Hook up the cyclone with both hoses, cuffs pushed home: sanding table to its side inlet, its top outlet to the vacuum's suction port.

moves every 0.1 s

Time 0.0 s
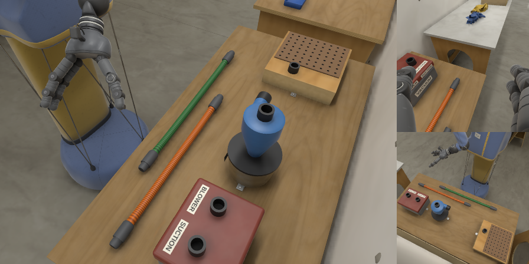C552 R432631375497549413401511509152t500408677i515590678m485590678e427489413

R500499502
B500502499
B499509498
R500498502 B498518495
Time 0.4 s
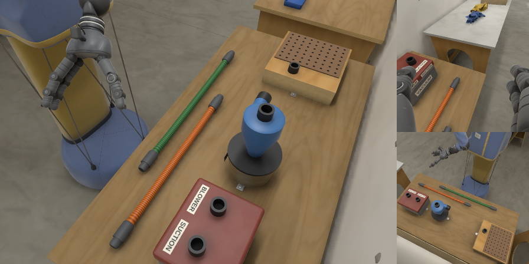C552 R432632377497550413401511510152t500408677i515590678m485590678e427489414

B497526493
B496534491
B496542489
B496549487
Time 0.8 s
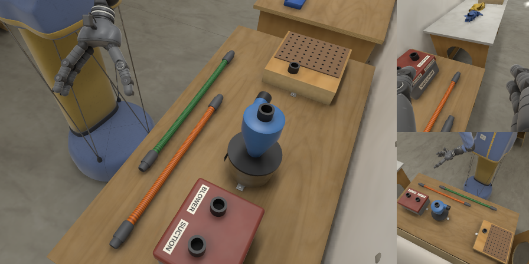C552 R436631389494549413401511513152t500408677i515590678m485590678e432489426

B495555485
B494561484
B494563483
B493567482
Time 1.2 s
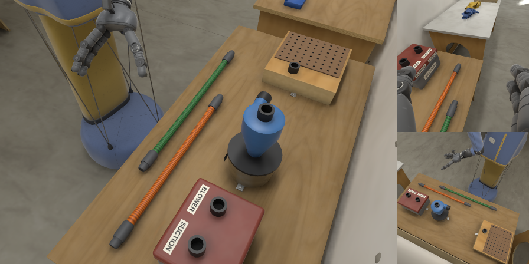C552 R442631406491550414402511517152t500408677i515590678m485590678e440489444

B493569482
B494569482
B494570482
B493567482
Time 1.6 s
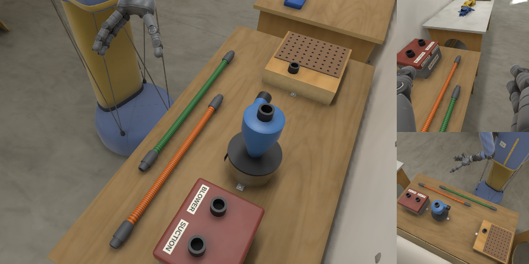C552 R452631430485550414403511523152t500408677i515590678m485590678e451489465

R499499501 B493566482
B494561484
B495556485
B495549487
